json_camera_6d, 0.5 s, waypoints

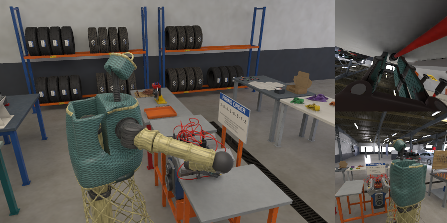R 359 457 1822, 88 35 33, -20 -36 91, 28. Base. Camera 1128, -1 -93 -37
{"arm": {"position": [0.359, 0.457, 1.822], "rotation": [-0.437, 0.865, 0.246, -0.202, -0.361, 0.910], "gripper": 0.028}, "base": [0.000, 0.000, 0.000]}

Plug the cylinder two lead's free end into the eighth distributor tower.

{"arm": {"position": [0.359, 0.457, 1.822], "rotation": [-0.438, 0.865, 0.246, -0.202, -0.362, 0.910], "gripper": 0.000}, "base": [0.000, 0.000, 0.000]}
